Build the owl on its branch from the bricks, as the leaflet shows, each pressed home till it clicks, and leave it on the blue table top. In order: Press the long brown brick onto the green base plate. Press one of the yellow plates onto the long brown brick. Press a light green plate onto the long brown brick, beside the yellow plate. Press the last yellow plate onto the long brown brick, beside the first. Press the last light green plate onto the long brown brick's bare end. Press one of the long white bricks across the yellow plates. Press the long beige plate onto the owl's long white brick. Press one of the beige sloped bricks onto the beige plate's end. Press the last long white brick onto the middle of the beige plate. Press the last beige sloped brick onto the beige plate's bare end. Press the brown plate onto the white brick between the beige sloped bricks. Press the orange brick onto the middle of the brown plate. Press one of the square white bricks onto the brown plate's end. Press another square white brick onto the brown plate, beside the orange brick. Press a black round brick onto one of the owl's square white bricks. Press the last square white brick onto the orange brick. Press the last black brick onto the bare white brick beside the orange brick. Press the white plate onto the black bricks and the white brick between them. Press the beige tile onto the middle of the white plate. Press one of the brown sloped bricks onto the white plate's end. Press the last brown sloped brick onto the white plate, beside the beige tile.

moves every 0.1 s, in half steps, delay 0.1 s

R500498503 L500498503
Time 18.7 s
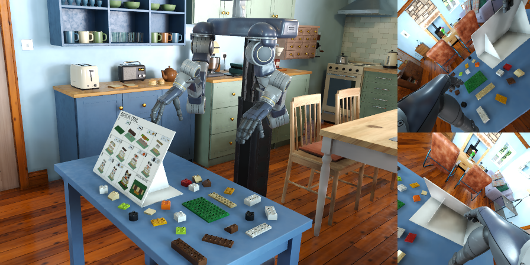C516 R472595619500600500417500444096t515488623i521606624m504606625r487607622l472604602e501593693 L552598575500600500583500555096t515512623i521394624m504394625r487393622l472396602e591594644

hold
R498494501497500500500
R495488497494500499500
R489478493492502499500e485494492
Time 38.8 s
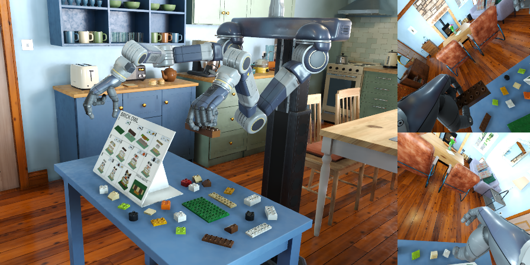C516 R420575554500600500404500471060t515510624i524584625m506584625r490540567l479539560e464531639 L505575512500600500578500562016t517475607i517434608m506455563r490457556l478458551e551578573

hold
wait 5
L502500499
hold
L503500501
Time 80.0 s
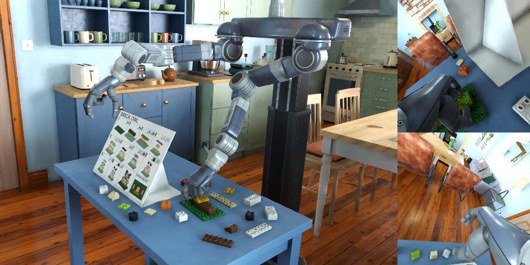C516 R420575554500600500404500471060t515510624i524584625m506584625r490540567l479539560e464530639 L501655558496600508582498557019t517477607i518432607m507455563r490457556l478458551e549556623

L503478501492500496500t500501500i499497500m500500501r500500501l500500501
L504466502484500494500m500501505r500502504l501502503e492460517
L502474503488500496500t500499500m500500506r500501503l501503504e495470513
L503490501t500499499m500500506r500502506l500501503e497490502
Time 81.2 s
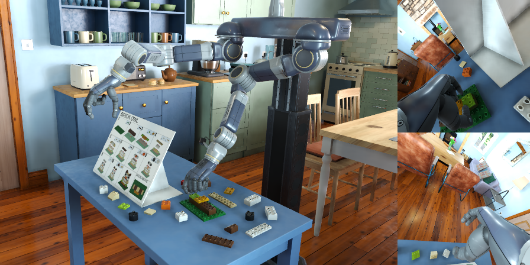C516 R420575554500600500404500471060t515510624i524584625m506584625r490540567l479539560e464530639 L502650558500600500582500557015t517475606i517433608m507456574r490460566l479461560e549551626

Lt501498500i501505500
Lt501497500i501505500
Lt500496500i500505500
Lt500496500i500505500
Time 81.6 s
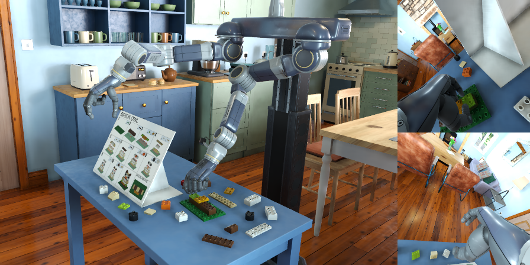C516 R420575554500600500404500471060t515510624i524584625m506584625r490540567l479539560e464530639 L502650558500600500582500557009t518472606i518439608m507456574r490460566l479461560e549551626

Lt500496500
Lt500496500
Lt500496500
Lt500497500
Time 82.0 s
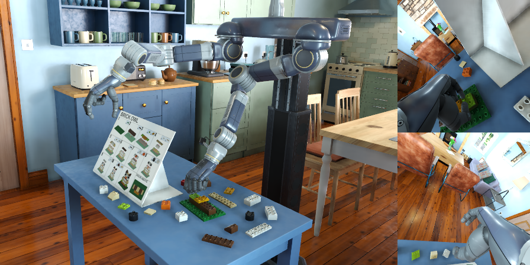C516 R420575554500600500404500471060t515510624i524584625m506584625r490540567l479539560e464530639 L502650558500600500582500557002t517467606i518443608m507456574r490460566l479461560e549551626

Lt500500499
Lt500498498i501504498m500500499r500500499l500500499
Lt500498500i500501500m499500500r500500499l500499500
L503500501t501497499i501503498l500500499
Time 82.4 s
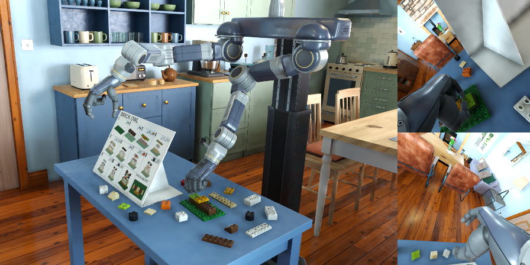C516 R420575554500600500404500471060t515510624i524584625m506584625r490540567l479539560e464530639 L502650558500600500582500557000t518464605i519445607m507456573r490460566l479461559e549551626

L503508501t500499501i500498501m500500501r500500501l500500501
L503514501
L502518499i499498501
L502520499
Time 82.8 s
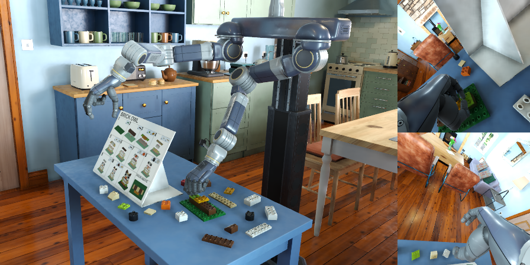C516 R420575554500600500404500471060t515510624i524584625m506584625r490540567l479539560e464530639 L502652558499600501582500557000t518462606i519445607m506456574r490460567l478461560e549552626

L503524501
L506528501i499498503
L506532501501500497500t500499501i499500502r500500499l501500499
L506532501t501495499i501504500m500500497r500500497l501500497
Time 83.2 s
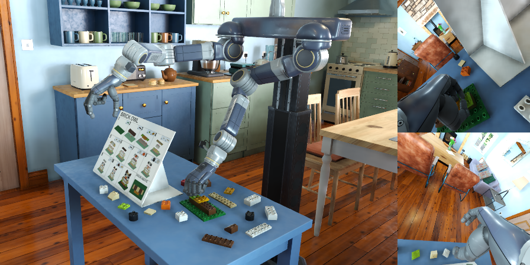C516 R420575554500600500404500471060t515510624i524584625m506584625r490540567l479539560e464530639 L501653558498600500582501558000t517461604i519445605m506456574r490460567l478461560e550554625

L507532503t501490497i501508498
Lt502488495i502510497m500500497r500500497l501500497
Li502510497m500500497r500500497l501500497
Li502511497m500500497r500500497
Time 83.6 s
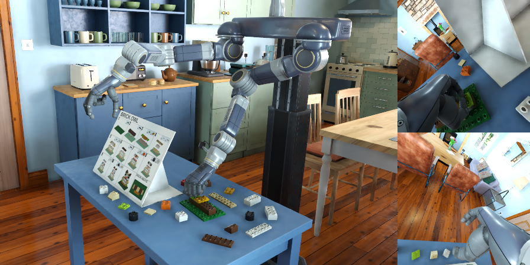C516 R420575554500600500404500471060t515510624i524584625m506584625r490540567l479539560e465530638 L501654557499600500582501558000t518458602i520447602m507456571r490460563l479461556e549555625

Lm500500497r500500497l500500498
L507532507m500500497r500500497l500500498
L507536507m500500497l500499498
Lm500500497r500499497l500499498
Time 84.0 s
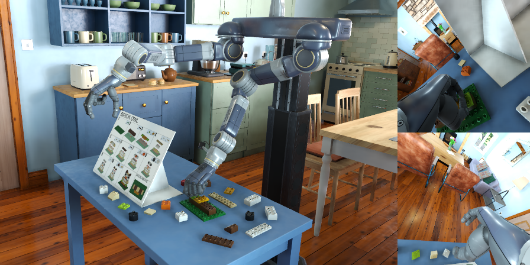C516 R420575554500600500404500471060t515510624i524584625m506584625r490540567l479539560e464530638 L501654557498600499581502558000t518458601i520447602m507456567r490460559l479461553e550555625

L507534507m500500497
L507520507t502488495l500499499
L507506507m500499498r500499499
L506490505l500499499
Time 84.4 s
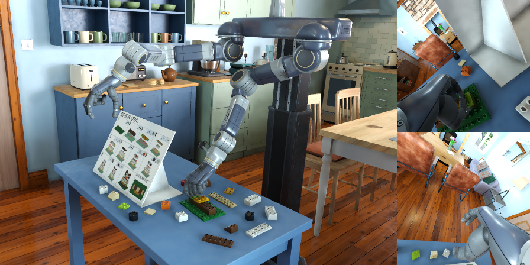C516 R420575554500600500404500471060t515510624i524584625m506584625r490540567l479539560e465530638 L501653557499600500582501558000t518458602i520447603m507456564r490459557l478459552e549555625

L506480505t502490495i502510496r499499499l500499499
L507480503t501492496i501507497r499499499
L506490501t500504503i499496503m500501508r500501507l501502506
Lt500504502
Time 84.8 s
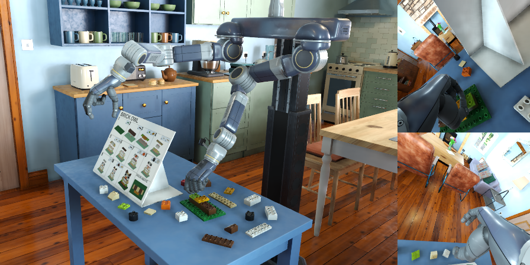C516 R420575554500600500404500471060t515510624i524584625m506584625r490540567l479539560e464530639 L502650558500600500582500557000t517458604i519448606m507455563r490458556l478458551e549551626

Lr500501505
Lr500500502
Lm499500502r500500502l500500502
Lr500500502
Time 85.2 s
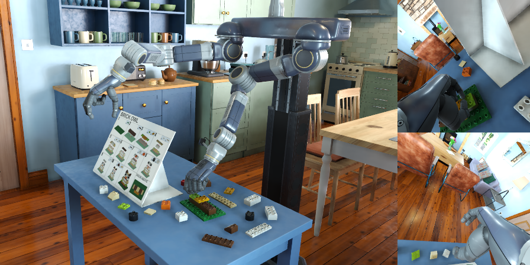C516 R420575554500600500404500471060t515510624i524584625m506584625r490540567l479539560e464530639 L502650558500600500582500557000t517462606i518444608m507456571r490459564l479461557e549551626

Rt500498500i500502500m500498499 Lm500500502r500500502l500500502
Rt500493501i498508501m499484493 Lm500500502
Rt500486500i495515500m499465475 Lm500500502
Rt500482499i494515499m500465459 Lm500500502
Rt500486498i496512498m498481463
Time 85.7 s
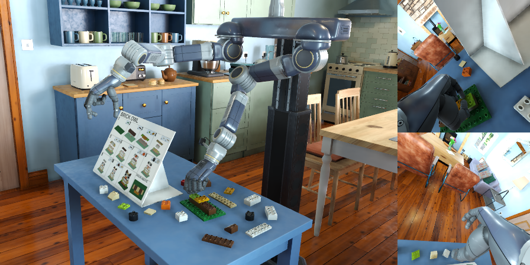C516 R420575554500600500404500471062t515502625i522594626m507564615r490540567l479539560e464530639 L502650558500600500582500557000t517462606i518443608m506457573r490459566l479461559e549551626

Rm501494477
Ri497502499
Rm501499496
R503496501t500501500i498499500
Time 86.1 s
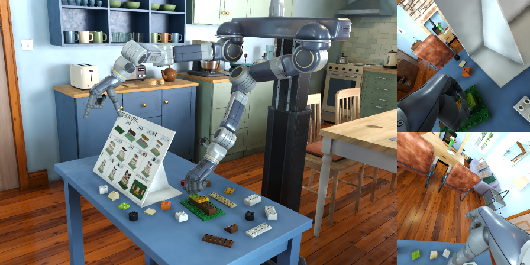C516 R420575554500600500404500471071t515488623i517605624m506544576r490540567l479539560e464530639 L502650558500600500582500557000t517462606i518443608m506457574r490459566l479461559e549551626

R507486510500498500500t500509501i499491501 L503484493
R510470522500494500500t500513501i500484499 L504466485
R517464546500492500500t500513499i500485496 L506448469500502500500
R527466571500490500500t500512493i500486486 L507436449500504500500
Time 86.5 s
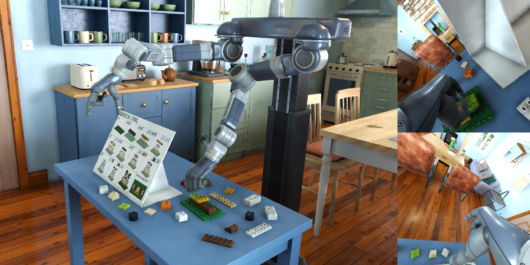C516 R421572556500600500405500469057t515497624i515594625m506543575r490540567l479539560e463529642 L502647557500600500582500557000t517462606i518443608m506457574r490459566l479461559e548549626

R537476586500486500500t500512486i500495493e486498597 L508430434500504500500
R544484593500486500500t500503494i500497492 L510428426500504500500e457466454
R550492594502486499500t500503494i500499496 L510428423500504500500e457466447
R556500590502486499500t500504497i500498500r500500499l500500499 L510428423500504500500e462472444
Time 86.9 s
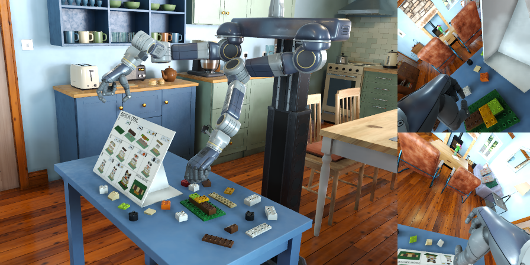C516 R427567574499600500408499461036t515511614i515582614m506543575r490540567l479539560e461528663 L503632543500600500584500555000t517462606i518443608m506457574r490459566l479461559e540542620

R561506587502486499500t500502496i500501500 L510430423500506500500e465474442
R567512585501486497500t500500498i500500499 L510430423e467472438
R574516578501484497500 L510430423500504500500e471472435
R580522571502484499500t500500499 L510430423500504500500e474470433
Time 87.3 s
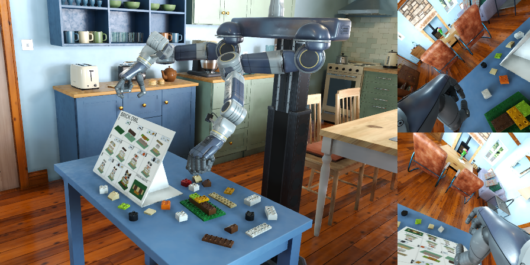C516 R440568593499600500412499452034t515513610i515581612m506543575r490540566l479539559e464532684 L505616526500600500585500552000t517462606i518443608m506457574r490459566l479461559e533536607

R583526562502486499500 L508438429501504502500e478472433
R589532553502486499500 L508448437501504502500
R593538541502486499500 L508462451
R595540532501486497500 L506476469
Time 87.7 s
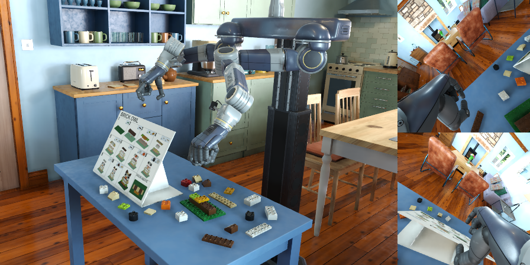C516 R457573607499600500418499442033t515514609i515580611m506543575r490540566l479539559e472538700 L506603511500600500587500549000t517462606i518443608m506457574r490459566l479461559e528530593

R595544522501486497500e526528528 L504488485
R597548514500486500500
R596550502500486500500
R592552493502486499500
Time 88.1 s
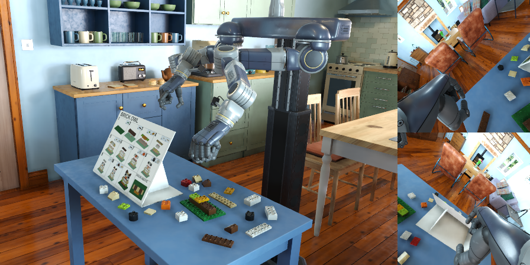C516 R478583613499600500425499434033t515514609i515580611m506543575r490540566l479539559e479545706 L507599507500600500587500549000t517462606i518443608m506457574r490459566l479461559e527529590

R589554485502484499500
R590556480500484500500
R589558474500486500500e488550436
R583560470500486500500e489550427
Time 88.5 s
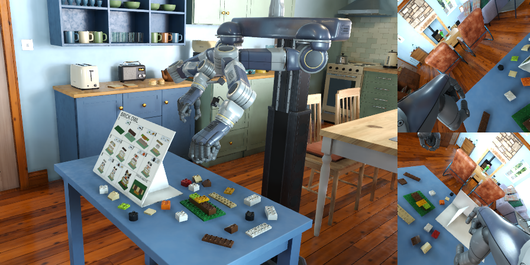C516 R497595610500600500433500426033t515514609i515580611m506543575r490540566l479539559e478555699 L507600506500600500587500549000t517462606i518443608m506457574r490459566l479461559e527529590

R578562466500486500500
R576566463500486500500
R572568461500486500500
R567570459500486500500
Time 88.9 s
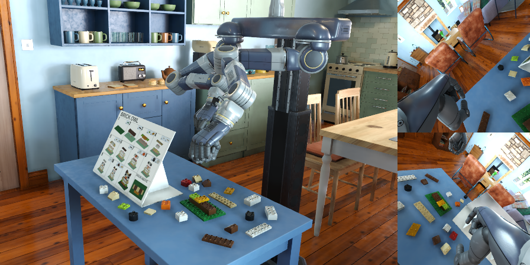C516 R514609603500600500441500419033t515514609i515580611m506543575r490540566l479539559e478567683 L507600507500600500587500549000t517462606i518443608m506457574r490459566l479461559e527529590

R561574458500486500500
R558578458500486500500
R552582462499486498500
R544586465499486498500
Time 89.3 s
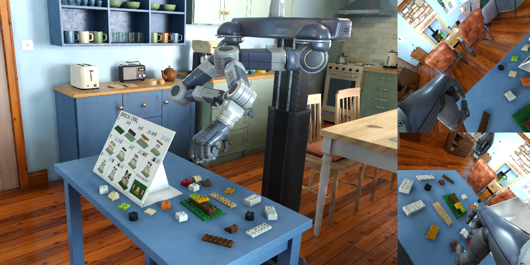C516 R528626593499600500450500413033t515514609i515580611m506543575r490540566l479539559e484578671 L507600506500600500587500549000t517462606i518443608m506457574r490459566l479461559e527529590

R532584473500488500500
R521576481498490501500
R511560488497492499500
R505542494499494498500
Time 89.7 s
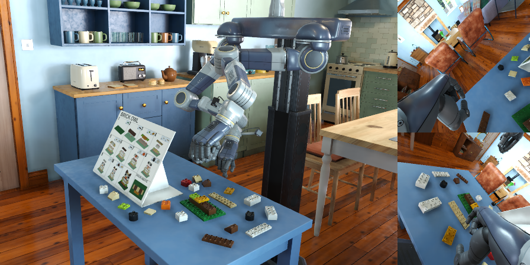C516 R535644587499600500459500409033t515514609i515580611m506543575r490540566l479539559e490583666 L507600506500600500587500549000t517462606i518443608m506457574r490459566l479461559e527529590

R502526499499496498500
R501514502
R500506500
hold
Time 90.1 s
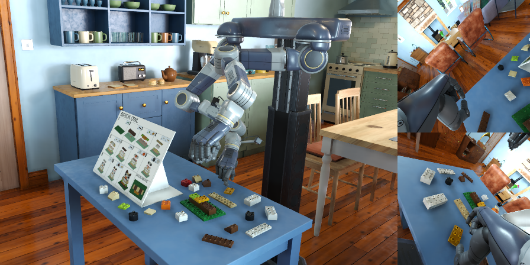C516 R536651587500600500462500408033t515514609i515580611m506543575r490540566l479539559e490584665 L507600506500600500587500549000t517462606i518443608m506457574r490459566l479461559e527529590

hold
hold
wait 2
R501516502501498502500
R501532502
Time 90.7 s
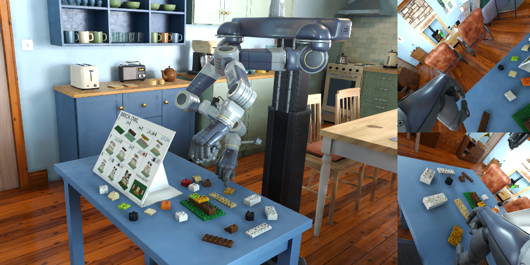C516 R536652586500600500462500408033t515514609i515580611m506543575r490540566l479539559e491584665 L507600506500600500587500549000t517462606i518443608m506457574r490459566l479461559e527529590

R502538499
R500534500
R501526502
R503518501
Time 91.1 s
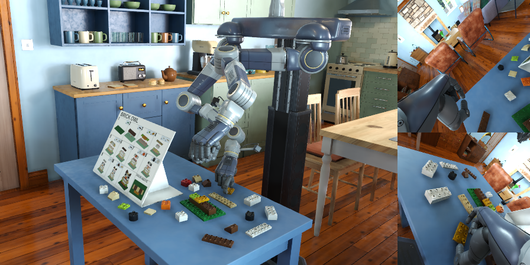C516 R536660586500600500463500407033t515514609i515580611m506543575r490540566l479539559e492585665 L507600506500600500587500549000t517462606i518443608m506457574r490459566l479461559e527529590

R503510501
R501510502
hold
hold
Rt502509498i502491498 L502500499
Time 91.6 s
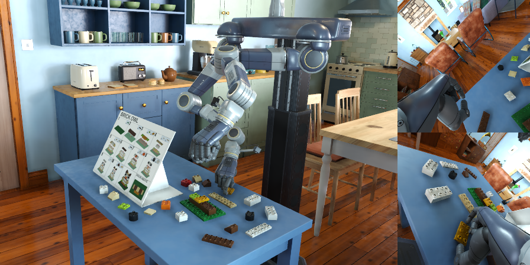C516 R536660586500600500462500407033t515514609i515580610m506543575r490540566l479539559e493585665 L507600507500600500587500549000t517462606i518443608m506457574r490459566l479461559e527529590

Rt501504500i501497500
Rt501507499i501493499m500500497r500500498l500500499
Rt501509498i501492498r500500497l501500497
R501494502500502500500t501510498i501491498m500500497
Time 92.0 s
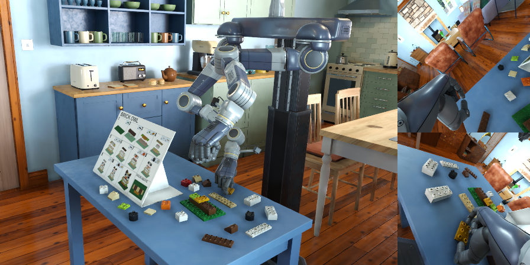C516 R536661586500600500462500407027t516518607i516576608m506543573r490540564l479539558e493586665 L507600506500600500587500549000t517462606i518443608m506457574r490459566l479461559e527529590

R502470499500504500500t501512497i502488496m500500497r500500497l501501497e492494496
R492450484500510500500m500500497r500500497
R481444462500518500500t501512496m500500497l500500498
R472452444501526502500m500500497r500500497l500500498
